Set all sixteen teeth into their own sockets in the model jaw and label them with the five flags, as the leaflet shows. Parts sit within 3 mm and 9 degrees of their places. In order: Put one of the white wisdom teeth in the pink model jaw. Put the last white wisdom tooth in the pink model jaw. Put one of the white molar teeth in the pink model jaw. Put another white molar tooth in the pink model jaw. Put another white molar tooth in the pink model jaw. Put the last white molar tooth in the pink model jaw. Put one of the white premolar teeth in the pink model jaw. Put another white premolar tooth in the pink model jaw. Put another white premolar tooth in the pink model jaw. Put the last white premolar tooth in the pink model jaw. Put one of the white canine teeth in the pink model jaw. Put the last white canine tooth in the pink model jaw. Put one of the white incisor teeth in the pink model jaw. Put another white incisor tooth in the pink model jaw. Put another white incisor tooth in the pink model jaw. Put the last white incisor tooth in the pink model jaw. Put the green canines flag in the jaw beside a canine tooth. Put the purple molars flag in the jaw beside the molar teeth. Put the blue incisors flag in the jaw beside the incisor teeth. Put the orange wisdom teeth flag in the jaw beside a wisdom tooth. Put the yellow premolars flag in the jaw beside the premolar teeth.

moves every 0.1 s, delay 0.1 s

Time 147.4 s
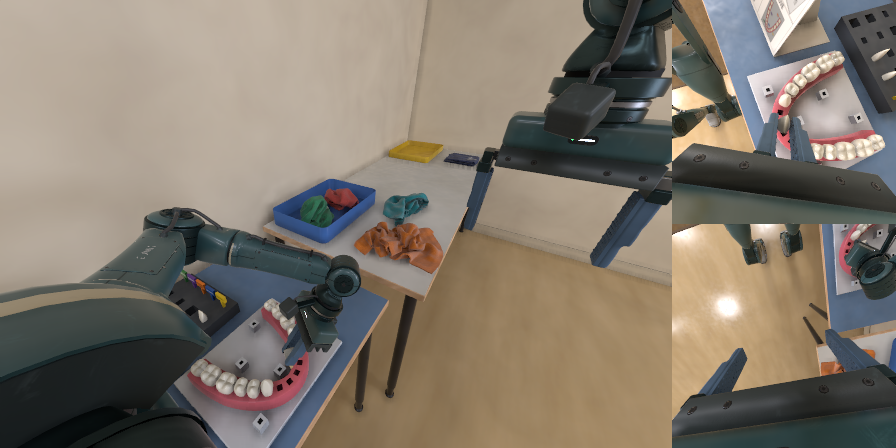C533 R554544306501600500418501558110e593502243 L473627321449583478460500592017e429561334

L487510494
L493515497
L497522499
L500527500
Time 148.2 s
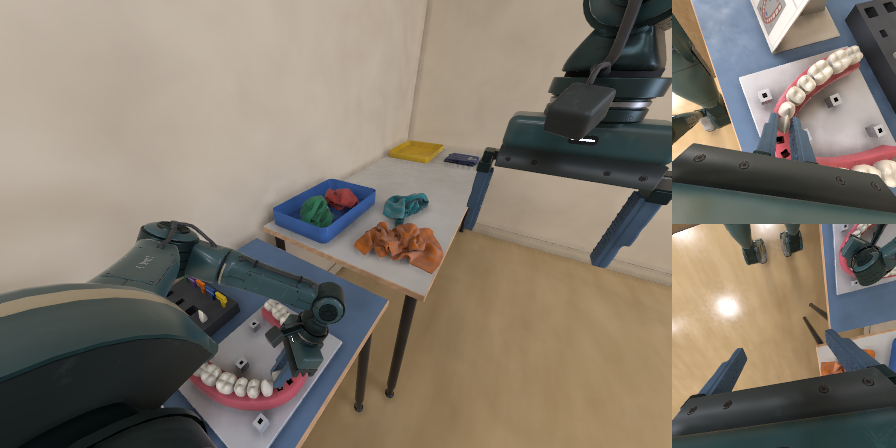C533 R554544306501600500418501558110e593502243 L467642318448583478460500592017e427567332

L500515500
L500513500
L500508500
hold
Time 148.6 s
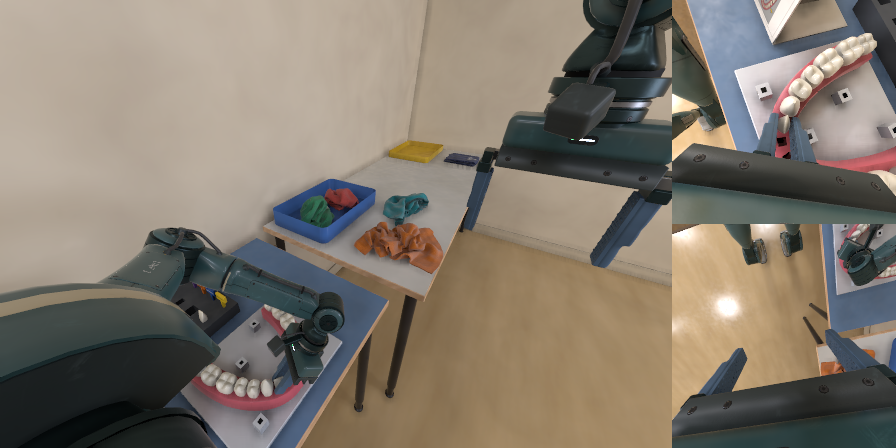C533 R554544306501600500418501558110e593501243 L467648318448583478460500592017e428569332

hold
hold
L500502500500500499510
hold
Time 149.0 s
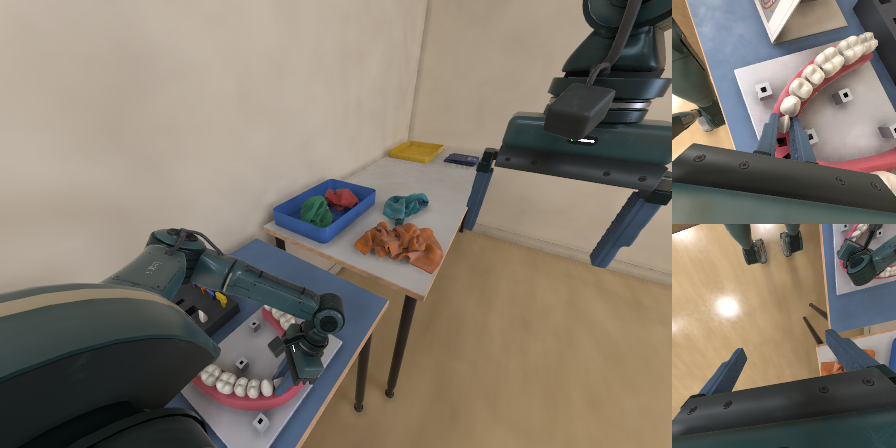C533 R554544306501600500418501558110e593502243 L467649318448583478460500592017e429570332

hold
hold
L500495500
L501487500
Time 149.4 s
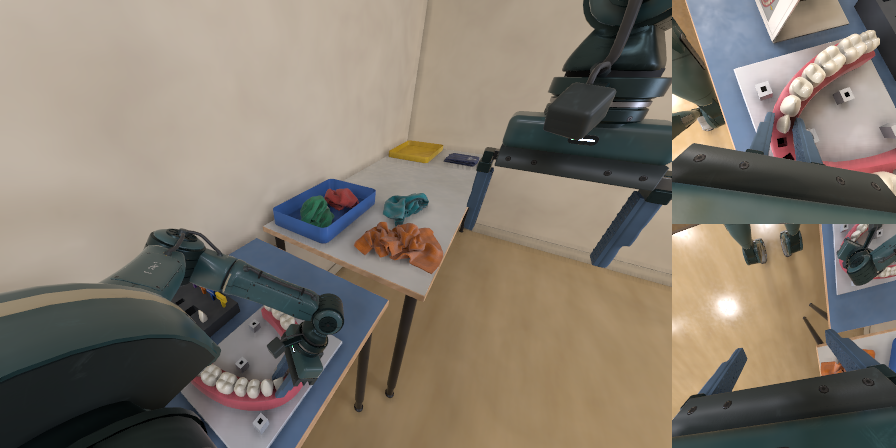C533 R554544306501600500418501558110e593502243 L467649318449583478460500592027e428570332

L500480501
L498476502500501500500
L494478505501504498500
L487483510501507496500
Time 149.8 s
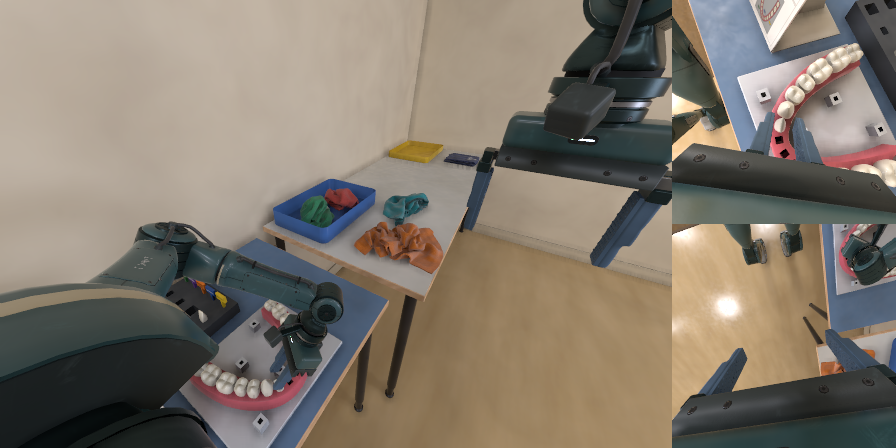C533 R554544306501600500418501558110e593501243 L467640318449583479461500592027e426566332

L479490516502510494500
L472495522502513493500
L468498524502515492500
L467500525502515491500
